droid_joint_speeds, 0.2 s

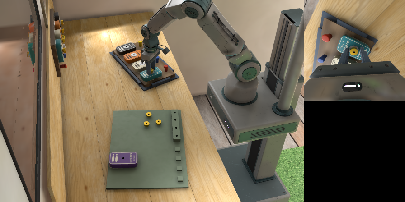R joints 4 32 -42 116 33 43 -24, 425 -271 66, 0 1 -100, 67 74 1, 34. Torso joints 488. Base. Camera 767 1180 1174, -17 -73 -66, -97 24 -1

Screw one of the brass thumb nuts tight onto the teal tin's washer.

[0.44, -0.16, 0.56, -0.02, -0.47, -0.12, -1.73, 0.69, 0.000, 0.000, 0.000, 0.00]
